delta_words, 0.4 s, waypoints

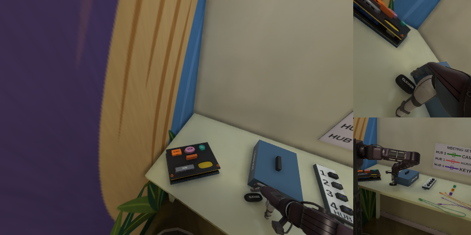R 333 565 140, 0 100 0, -4 0 100, 78, tips 12 -7 104, 20 82 106, 6 86 105, -9 34 56, -18 33 50. Base. Camera 1392, 0 65 76, 100 0 0

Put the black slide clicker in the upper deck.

R right 2 down 26 away 4 cw 1 open 1t500501500i500503499m500500500r500500500l500500500 B500500500
